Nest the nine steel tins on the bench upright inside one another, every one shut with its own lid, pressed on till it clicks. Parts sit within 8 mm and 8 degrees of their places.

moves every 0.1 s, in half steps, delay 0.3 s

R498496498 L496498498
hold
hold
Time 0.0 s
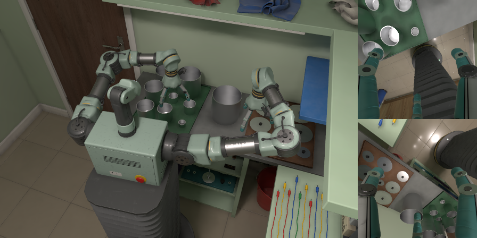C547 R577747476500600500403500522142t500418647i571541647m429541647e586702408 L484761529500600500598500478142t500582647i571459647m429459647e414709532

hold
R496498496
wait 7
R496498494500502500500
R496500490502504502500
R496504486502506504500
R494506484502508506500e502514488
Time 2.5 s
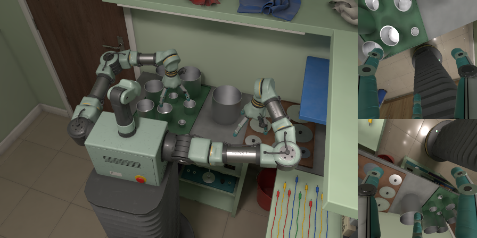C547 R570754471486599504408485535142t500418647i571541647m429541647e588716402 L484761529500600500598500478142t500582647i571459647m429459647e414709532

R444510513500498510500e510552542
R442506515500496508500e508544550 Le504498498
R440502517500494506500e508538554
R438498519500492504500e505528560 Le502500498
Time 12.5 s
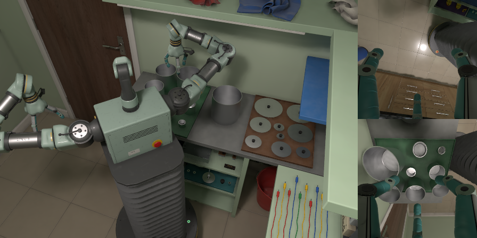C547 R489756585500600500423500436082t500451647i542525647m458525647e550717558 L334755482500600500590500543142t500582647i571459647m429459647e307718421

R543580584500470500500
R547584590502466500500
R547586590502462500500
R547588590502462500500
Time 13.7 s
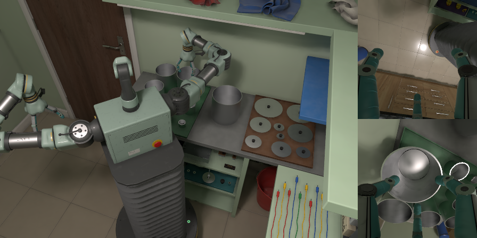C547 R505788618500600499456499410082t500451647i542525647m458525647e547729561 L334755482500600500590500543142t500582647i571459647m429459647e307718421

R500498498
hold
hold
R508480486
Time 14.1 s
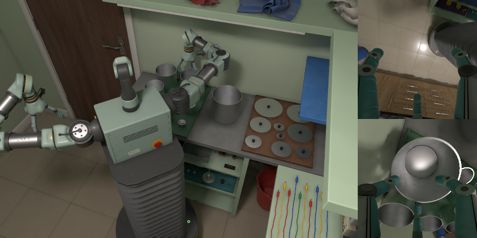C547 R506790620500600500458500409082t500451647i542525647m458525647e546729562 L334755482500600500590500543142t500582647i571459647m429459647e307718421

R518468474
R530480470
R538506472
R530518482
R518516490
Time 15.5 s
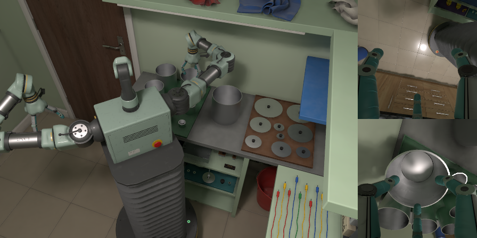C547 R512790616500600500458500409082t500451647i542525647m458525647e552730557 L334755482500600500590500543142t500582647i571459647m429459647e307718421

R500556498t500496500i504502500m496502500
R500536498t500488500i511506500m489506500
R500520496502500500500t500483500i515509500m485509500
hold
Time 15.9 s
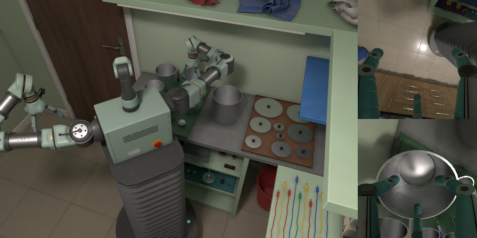C547 R512800616500600499458500409082t500451647i542525647m458525647e551733558 L334755482500600500590500543142t500582647i571459647m429459647e307718421

R500498496m492504499
Rt500494499i507504498m492505498
R500500498t500494499i509505498m490505498
R500498498m489506498
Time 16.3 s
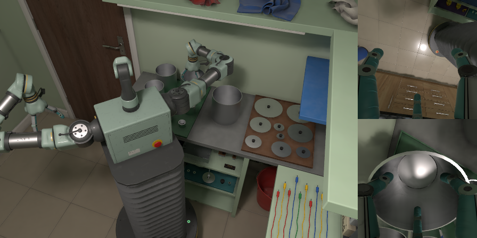C547 R512805616500600500458500409106t500437647i552530648m449530648e551735558 L334754482500600500590500543142t500582647i571459647m429459647e307718421

Rt500493498i511507497m488507497
Rt500493498i512507497m487508496
Rt500492498i513508496m486509496
Rt500491498i514509496
Rt500489497i515509495m484510495
Rt500488497i516510495m483511494
Rt500487497i517511495m482511494
Rt500486497i518511495m481512494
Rt500484496i519512493m480513493
Rt500484496i520513493m479514493
Rt500483496m478514492
Rt500482495i521514492m477515491
Ri522515492m476516491
Ri523516491m475516490
Rt500482494i524516490m474517489
Rt500481494i525517490m473518489
Ri526518489m472518488
Rt500480494m472519488
Rt500479493i527519488m471520487
Ri528519488m470520487
Rt500478492i529520487m469521486
Ri530520486m468521485
Rt500477492i530521486m468522485
R500490498t500476491i531521485m467522483
R500480496i532522485m467523483
R502464490t500475490i532522484m466523482
R504446480t500474490i533523483
R506424464t500473490i533523483m465524482
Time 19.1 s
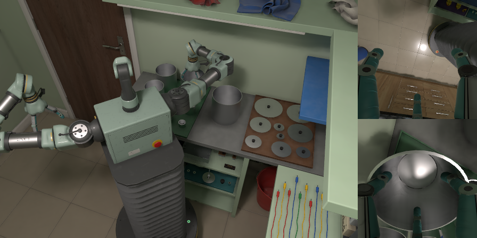C547 R512805616500600500458500409110t500435648i553530648m446530648e551735558 L334755482500600500590500543142t500582647i571459647m429459647e307718421

R510408448t500473490i534523482
R511392430t500472490i535523482
R511384416
R507382404t500471489
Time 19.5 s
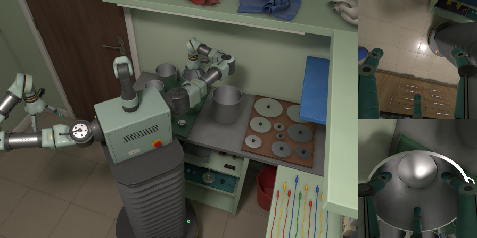C547 R512799614500600500458500409110t500435647i554531648m446530648e553733556 L334755482500600500590500543142t500582647i571459647m429459647e307718421

R503386394
R501396384
R497404378t500471488i534524481m465524481
R499416374
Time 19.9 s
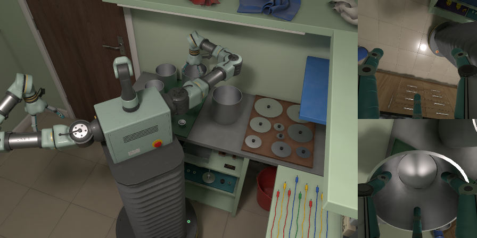C547 R514782602500600501458501409111t500434647i554531648m446530648e561728549 L334754482500600500590500543142t500582647i571459647m429459647e307718421

R503426374
R515442386m465525481
R529456402
R551470422i535525481
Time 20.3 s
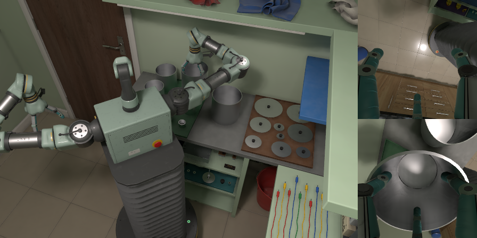C547 R514767584500600501458501409110t500434647i554531648m446530648e567725541 L334754482500600500590500543142t500582647i571459647m429459647e307718421

R571480441
R596488459
R618494475
R636498491m465526481
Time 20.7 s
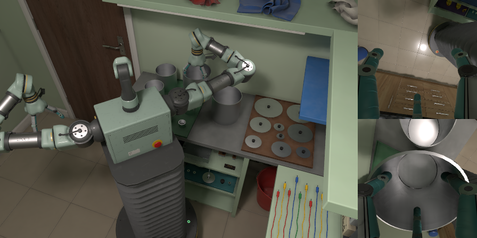C547 R517759568500600501458501409110t500435647i554531648m446530648e573726533 L334755482500600500590500543142t500582647i571459647m429459647e307718421

R644500505e533488406 Le500500504
R638500511e523470418
R624500513i536526481e517456430
R600500507
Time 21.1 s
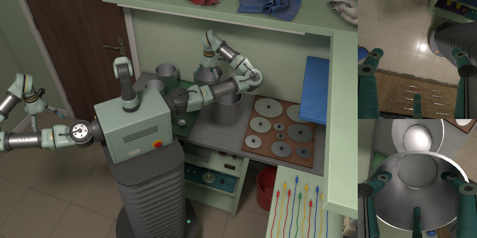C547 R534758564500600500458500409110t500435647i554531648m446530648e579729519 L334754482500600500590500543142t500582647i571459647m429459647e307718421

R576500503
R550500500
hold
Ri534525481
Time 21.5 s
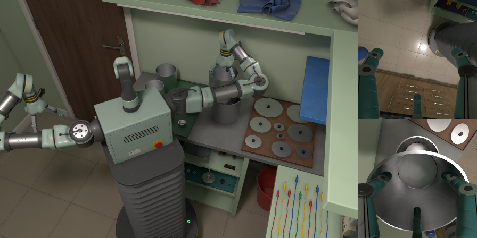C547 R554759566499600500458500409111t500435647i555531648m446531648e583725506 L334754482500600500590500543142t500582647i571459647m429459647e307718421

hold
hold
Ri533525481m465526481
hold
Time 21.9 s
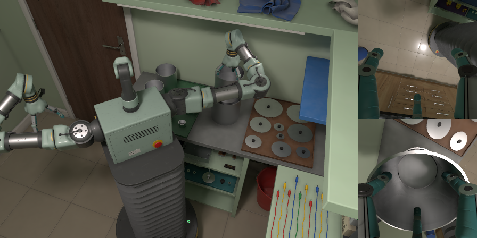C547 R560760566500600500458500409111t500435647i555531648m446531648e583723503 L334754482500600500590500543142t500582647i571459647m429459647e307718421

hold
hold
hold
hold
Ri533525481
hold
hold
hold
Rm466527480
Ri533526481
Rm466527481
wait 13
Rm467527481
hold
hold
hold
hold
hold
Ri533527481
hold
hold
hold
hold
hold
hold
hold
hold
hold
hold
hold
Rm468527481
hold
hold
hold
Rm466525481
Rm466524481
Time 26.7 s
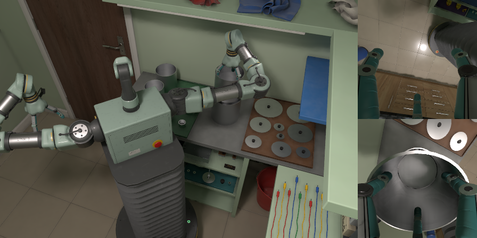C547 R560760566500600500458500409111t500435647i554531648m447533648e583723503 L334754482500600500590500543142t500582647i571459647m429459647e307718421

hold
Rm465524481
Ri534525481m465523481
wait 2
Rm465522481
R500500498m464522481
R500510500
R500524500m464522481
R500536500i534524481
R498544498m464521481
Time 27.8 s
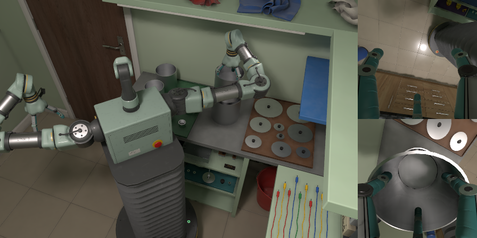C547 R560760566500600500458500409111t500435647i554532648m447533648e583723503 L334754482500600500590500543142t500582647i571459647m429459647e307718421

R498550496m463521481
R498554496i535524481
R500556496e502524496
R500556496m463521481
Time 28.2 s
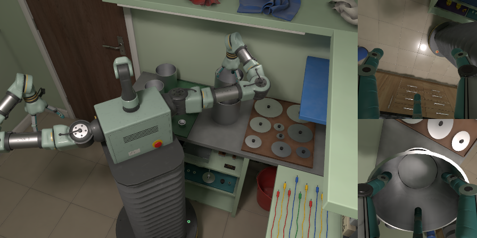C547 R560765567500600500458500409111t500435647i553532648m447533648e584725503 L334754482500600500590500543142t500582647i571459647m429459647e307718421

R500556498
R500554498
R500554498m463520481
R498554496i536524481
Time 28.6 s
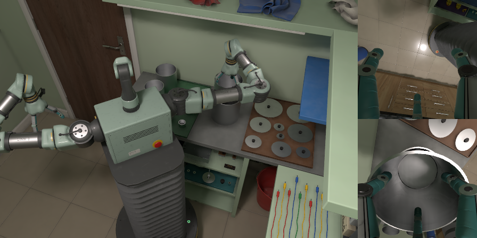C547 R560774567500600500458500409111t500435647i553532648m446533648e584728501 L334755482500600500590500543142t500582647i571459647m429459647e307719421

R498556496
R498556496e498518502
R500556498m463520481e500518498
R500556498e498520504
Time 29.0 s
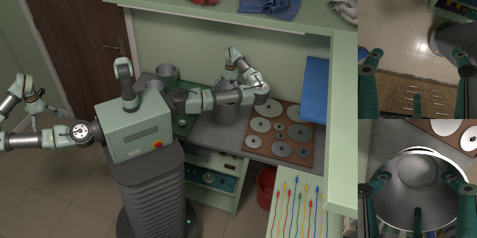C547 R560784567500600500458500409111t500434647i553532648m446532648e584731500 L334754482500600500590500543142t500582647i571459647m429459647e307719422

R500556498t500471489
R500554496m463520481
R500550496i537524481
R498544496
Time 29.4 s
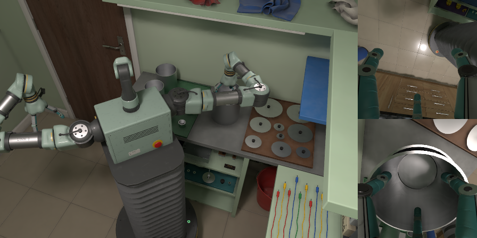C547 R560793567500600500458500409111t500434647i553532648m446532648e584734500 L334754482500600500590500543142t500582647i571459647m429459647e307719421

R498538498i537523481
R498528498t500507500i507504496m494503497
R500516498t500517500i498498497m504497498
R500506498i495496498m506496499
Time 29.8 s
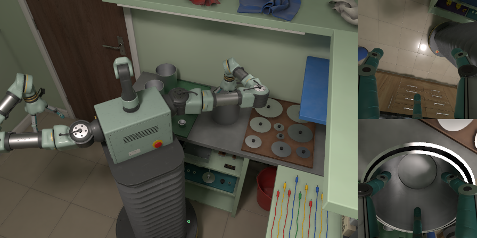C547 R560802566500600500458500409112t500433647i553532649m446532648e584736500 L334754482500600500590500543142t500582647i571459647m429459647e307719421

Ri492494499m508494499
Ri490494500m510494500
Rt500502500i496497500m504497500
Rt500504500i496497500m504497500
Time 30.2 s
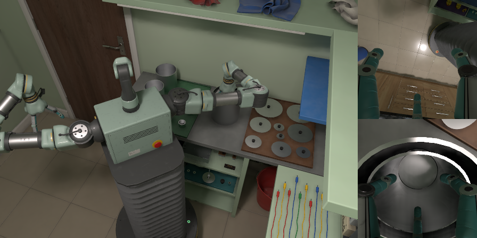C547 R560806567500600500458500409097t500447647i550529647m450529647e584736501 L334755482500600500590500543142t500582647i571459647m429459647e307719421

Rt500502500i491494499m509494499
Rt500512498i478487495m522487495
R500494498t500504500i496498500m504498500
R500470498t500502500i501501497m499501497
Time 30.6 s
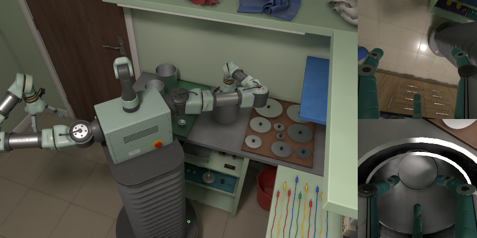C547 R560806567500600500458500409082t500451647i542524646m457524647e584736501 L334754482500600500590500543142t500582647i571459647m429459647e307719421

R500442496t500502494i504503495m496503495e500496498
R500410496t500503494
R496392498t500504495i498499495m502499495
R486388506t500505497i497498499m503498499
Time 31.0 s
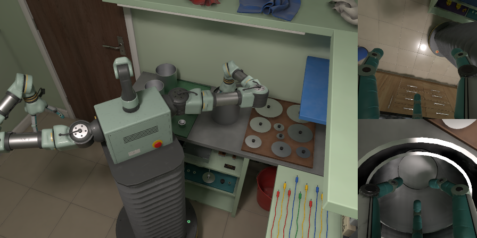C547 R560806567500600500458500409061t500458646i532518645m468518645e584736501 L334755482500600500590500543142t500582647i571459647m429459647e307719421

R472392518t500510498i489493496m512493496
R448398538t500501498i500500499m500500499
R423404557498498500500t500501500i497498498m503498498
R401420573t500495500i506503500m494503500
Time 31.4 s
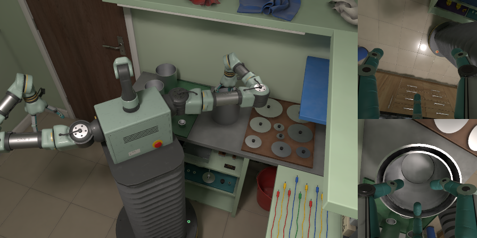C547 R560791567500600501458501409057t500463640i531518638m469518639e584733500 L334754482500600500590500543142t500582647i571459647m429459647e307719422

R387444583500496500500t500498499
R379474589500496500500
R377498591500496500500
R377518591500496500500
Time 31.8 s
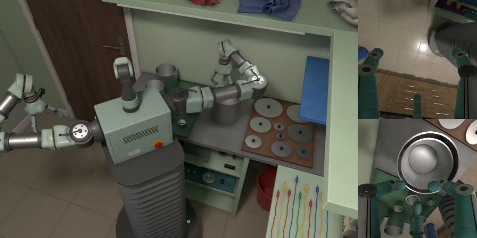C547 R550776574500600500459500409049t500465639i527516637m473516637e581729512 L334754482500600500590500543142t500582647i571459647m429459647e307719422

R377530591e423500623
R377536591502496500500e415500617 Le502494500
R377538591
R377536591502496500500
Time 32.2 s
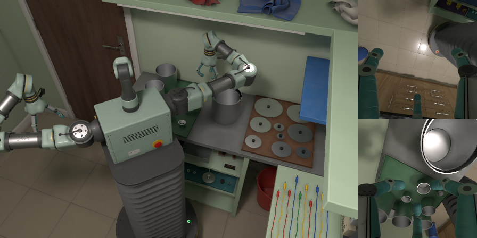C547 R531774589500600500461500408056t500464637i531518637m469518637e572728533 L334755482500600500590500543142t500582647i571459647m429459647e307719421

R377532591
R377532591502496500500
R377534591
R377536591502496500500
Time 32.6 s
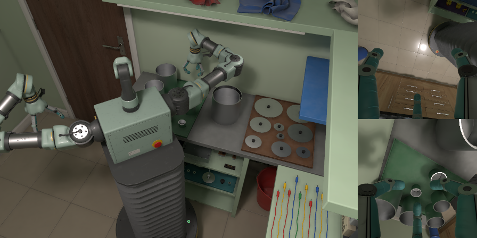C547 R512780603500600500462500407056t500464637i531518637m469518637e559728551 L334755482500600500590500543142t500582647i571459647m429459647e307718421

R377536591
R377538589502496502500
R383538585
R399534573
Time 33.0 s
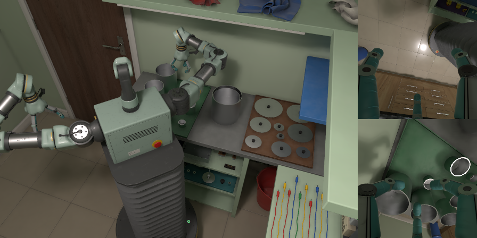C547 R493786618501600500464500407056t500464637i531518637m469518637e540730566 L334755482500600500590500543142t500582647i571459647m429459647e307718421

R421526559502498500500
R452516536
hold
R494500504
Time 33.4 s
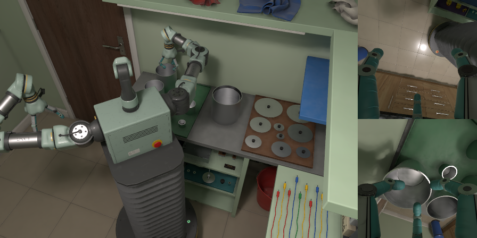C547 R474792632500600499466499406056t500464637i531518637m469518637e517733575 L334755482500600500590500543142t500582647i571459647m429459647e307718421

hold
hold
hold
R502522498
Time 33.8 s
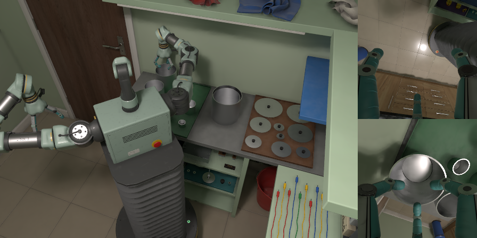C547 R468794637500600500466500406056t500464637i531518637m469518637e507734577 L333755482500600500590500543142t500582647i571459647m429459647e307718421

R502546496
R502566496
R502566496t500499502i503502504m497502504
R502550498t500491509i510506510m491505509
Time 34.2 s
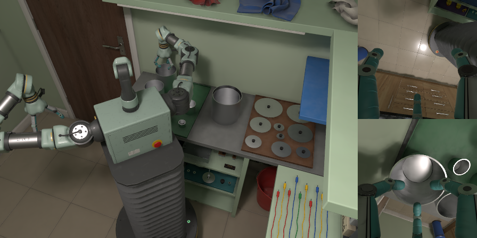C547 R468795637500600500466500406056t500464637i531518637m469518637e507734577 L334755482500600500590500543142t500582647i571459647m429459647e307718421

Rt500483509i516510509m486509508
Rt500479505i517510505m482511505
Rt500483501i515509501m483510502
Rt500482499i516510499m481511500
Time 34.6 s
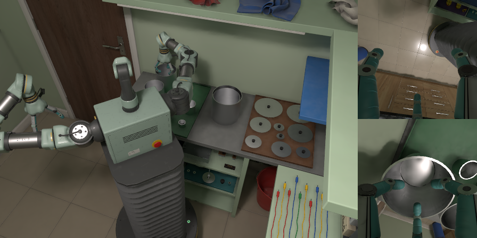C547 R468805637500600500466500406064t500462641i535520642m465520641e506740577 L334755482500600500590500543142t500582647i571459647m429459647e307718421

Rt500481499i518511499m480512499
Rt500481498i520512497m478512497
Rt500480498i522513497m477513496
Rt500479498i524514496m475514495
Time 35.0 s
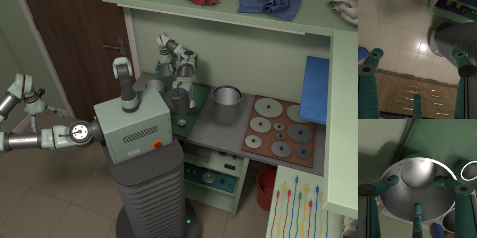C547 R468806637500600500466500406083t500448647i542524648m458525648e506740577 L334755482500600500590500543142t500582647i571459647m429459647e307718421

Rt500477497i526515495m473515494
Rt500476496i527516493m472517493
Rt500476495i529518492m470518492
Rt500474495i531519491m468519491
Rt500473494i533520490m466520489
Rt500472494i534521489m465521489
Rt500470493i536522488m463522487
Rt500469492i538523486m461523486
Rt500468491i539524485m460524484
Rt500466491i540525484m459525484
Ri541525485
Rt500465491
Rt500464491i542526485m458526485
Rt500465491m457526484
Ri543527484
Ri543527484m457527484
Rm456527484
Ri544527483
Rt500464491i544527483m456527483
Ri544527483
hold
hold
Ri544527482m456527482
hold
Ri545528482
Rm455527482
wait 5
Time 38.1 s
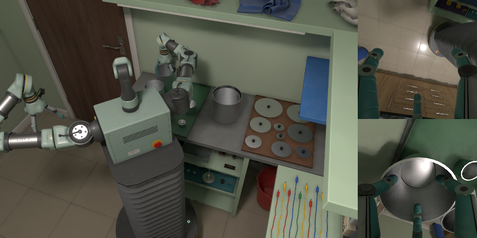C547 R468806637500600500466500406087t500447647i544526649m456525649e506740577 L334755482500600500590500543142t500582647i571459647m429459647e307718421

R502494498
R502484498i544527482
R504466496
R506446494
R512424488
R520404484500498500500i544525482
R528386478m456524482
R534374472500496500500
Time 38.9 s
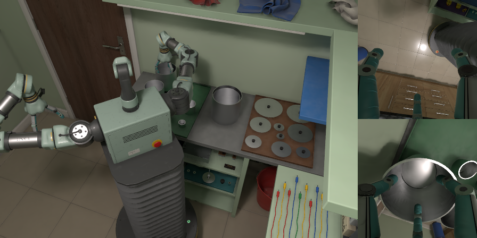C547 R468801637500600500466500406089t500447647i544527649m455527649e507738577 L334755482500600500590500543142t500582647i571459647m429459647e307718421

R542370466500496500500i543525482
R550370460500494500500
R560376455i543524482m457523482
R568384449498494500500
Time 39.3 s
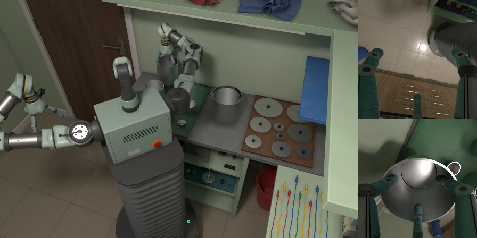C547 R472785634500600501467501405089t500447647i544526649m455527649e513730576 L334755482500600500590500543142t500582647i571459647m429459647e307718421

R573402445
R573422445498496502500i544524483
R564446451
R554464458500498500500i544523483m458523483
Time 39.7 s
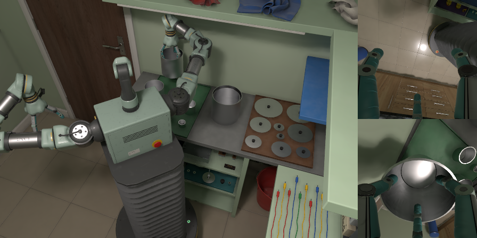C547 R481766627500600501470501405088t500447647i543526649m455527649e524719573 L334755482500600500590500543142t500582647i571459647m429459647e307718421

R536478472500498500500
Rm458522483
hold
hold
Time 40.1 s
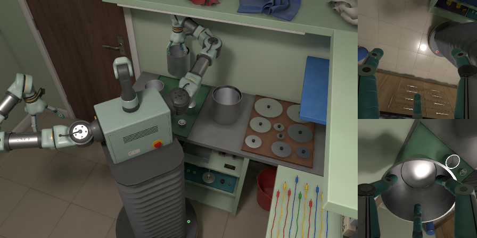C547 R491758620500600500472500404088t500447647i543526649m455527649e535714567 L334754482500600500590500543142t500582647i571459647m429459647e307718421

hold
hold
hold
hold
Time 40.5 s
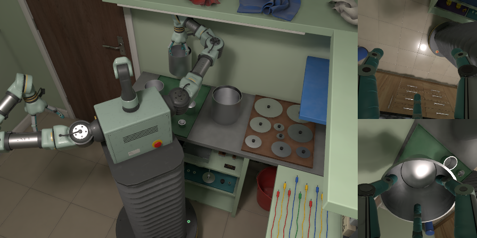C547 R493757619500600500472500404088t500446647i543526649m456526649e537713566 L334755482500600500590500543142t500582647i571459647m429459647e307718421

Rm458522483
Ri543523483
B500500498
Ri543523483 B501502489
B503504474
B506507457
Rm457523483 B508509442
Ri544524483 B509511432
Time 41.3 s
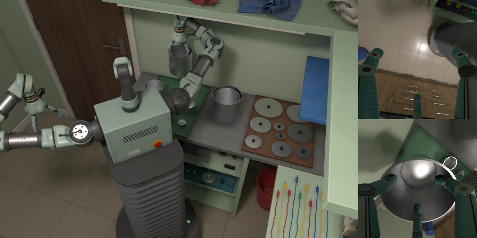C547 R494757619500600500471500404087t500446647i543525649m456525649e538713565 L334755483500600500591500542142t500582647i571459647m429459647e306718422

B510511425
Rm456523483 B510511424
B509511426
Ri544525483 B508510433
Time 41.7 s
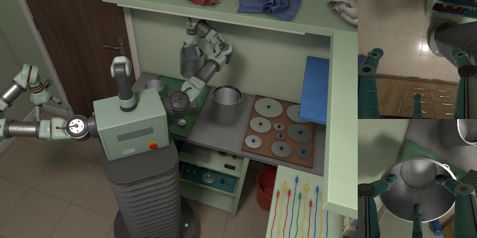C547 R513757612500600500458500409087t500446647i543525649m456525649e549713552 L335755501500600500596500529142t500582647i571459647m429459647e299718444

Rm456524483 B507509444
B505506460
B503504477
hold
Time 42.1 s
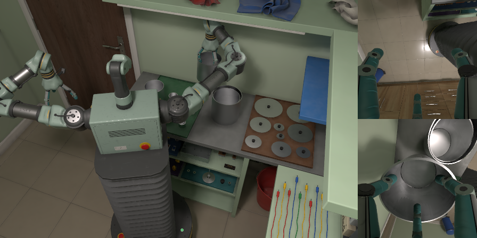C547 R538757597500600500440500420087t500445647i543524649m456525649e561713532 L341755524500600500600500509142t500582647i571459647m429459647e294718476

hold
hold
R500496496
Rm456524483
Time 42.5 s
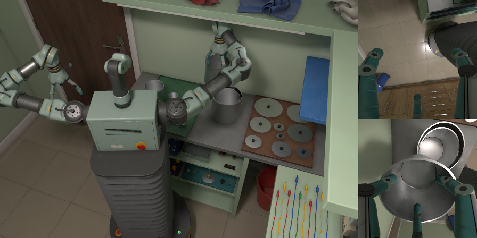C547 R547757590500600500434500425087t500445647i543525649m456525649e564713523 L344755533500600500600500501142t500582647i571459647m429459647e294718489

hold
hold
hold
Ri545526482
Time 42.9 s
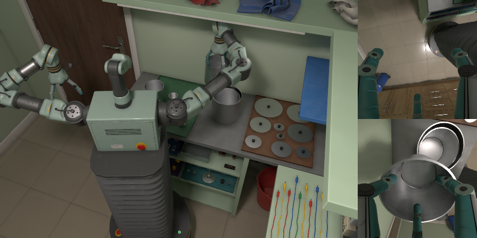C547 R546757590500600500434500425088t500446647i543525649m456525649e564713523 L344754533500600500600500501142t500582647i571459647m429459647e294718489

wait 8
Rm457525482
hold
R500496494i546526482
R508498480
R520500460
R537502432500498500500m456524483
R549504410i545526482
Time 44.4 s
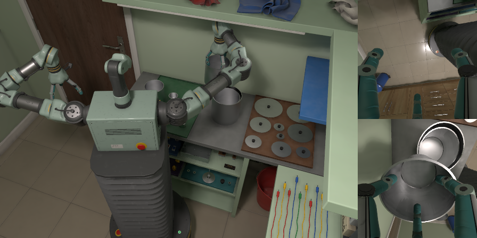C547 R546757590500600500434500425088t500446647i544525649m456526649e564713523 L344755533500600500600500501142t500582647i571459647m429459647e294718488

R555510400500496500500
R553514400
R545514416
R533510434m457524482
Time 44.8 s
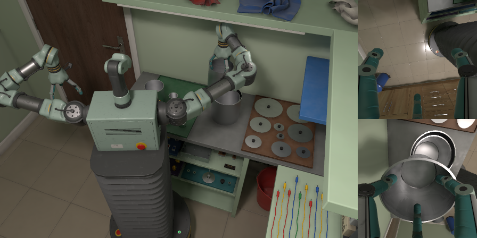C547 R552758581500600500435500424088t500446647i544525649m455526649e569715516 L344755533500600500600500501142t500582647i571459647m429459647e294718488

R520504458i544525482
Rm457524483
Rm457524483
hold
